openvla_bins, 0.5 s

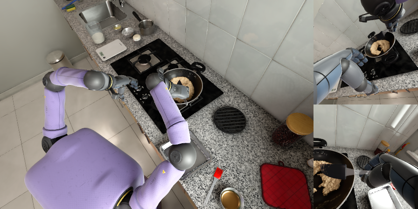R 118 -44 828, 16 31 94, 98 5 -18, 0, tips 17 37 104, 26 42 105, 7 42 105. L -129 -56 793, 14 53 84, -58 73 -37, 69, tips 17 2 106, 26 -83 107, 7 -83 107. Camera 891, -12 -54 -83

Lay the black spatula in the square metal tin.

148 200 94 122 73 52 0 129 136 123 128 122 124 128 124 126 138 139 138 152 164 138 93 128 114 127 128 139 127 128 136 128
